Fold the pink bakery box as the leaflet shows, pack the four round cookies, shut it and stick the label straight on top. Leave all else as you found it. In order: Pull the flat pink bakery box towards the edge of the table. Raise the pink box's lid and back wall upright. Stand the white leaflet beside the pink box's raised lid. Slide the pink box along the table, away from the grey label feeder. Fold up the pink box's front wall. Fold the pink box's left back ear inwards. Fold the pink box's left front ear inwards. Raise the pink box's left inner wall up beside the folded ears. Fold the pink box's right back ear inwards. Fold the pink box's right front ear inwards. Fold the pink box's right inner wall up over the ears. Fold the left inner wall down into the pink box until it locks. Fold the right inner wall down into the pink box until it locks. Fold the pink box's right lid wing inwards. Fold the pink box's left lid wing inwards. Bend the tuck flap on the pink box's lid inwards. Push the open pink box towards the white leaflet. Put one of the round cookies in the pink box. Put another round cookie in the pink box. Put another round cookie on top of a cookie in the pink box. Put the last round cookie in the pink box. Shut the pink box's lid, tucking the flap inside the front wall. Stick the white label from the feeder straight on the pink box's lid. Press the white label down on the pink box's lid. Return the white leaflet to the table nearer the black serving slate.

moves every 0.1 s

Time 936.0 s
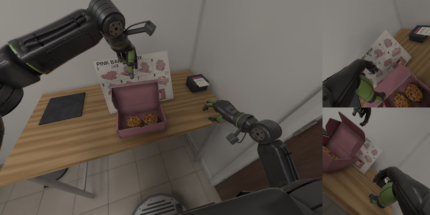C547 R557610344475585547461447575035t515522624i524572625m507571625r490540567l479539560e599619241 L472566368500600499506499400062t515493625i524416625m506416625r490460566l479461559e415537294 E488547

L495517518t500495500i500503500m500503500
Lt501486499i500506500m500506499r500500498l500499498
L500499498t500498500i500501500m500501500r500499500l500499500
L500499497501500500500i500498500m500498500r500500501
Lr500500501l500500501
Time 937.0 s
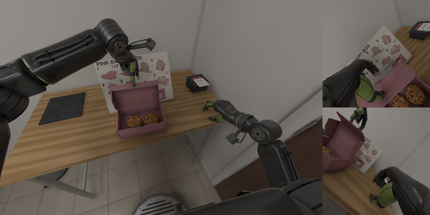C547 R557610344475585547461447575035t515522624i524572625m507571625r490540567l479539560e599619241 L472576367500600500506500400058t515490625i524417625m506417625r490460566l478460559e414542295 E488547

L502518482
L503518482499500500500
L503518483498500500500
L503519483498500500500t500501500
L502519484498500500500
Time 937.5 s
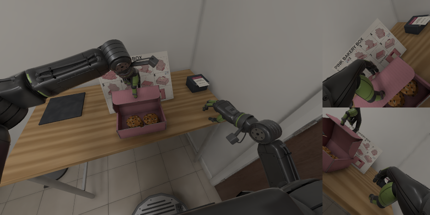C547 R557610344475585547461447575035t515522624i524572625m507571625r490540567l479539560e599619241 L474586358500600498506498400058t515490625i524417625m506417625r490460566l478460559e410547293 E488547

L502519485e494507497
L501512490
hold
hold
hold
L499502496505500500500m500506500
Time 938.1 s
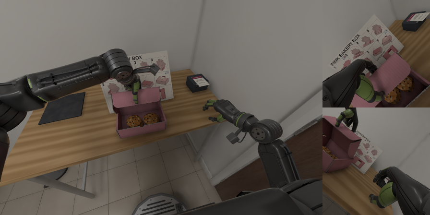C547 R557609344475585547461447575035t515522624i524572625m507571625r490540567l479539560e599619242 L474590355500600497506497400059t515491624i524416625m506417625r490460566l478460559e409548293 E488547

L499505493510500500500m500512500
L498506492513500500500m500512500
L498507493513500501500t500491500i500504500m500500499r500500499
L498507493513500501500t499489499m500496499r500500498l501500498
L499507492513500501500t499488499i500505500m500498499r500500497
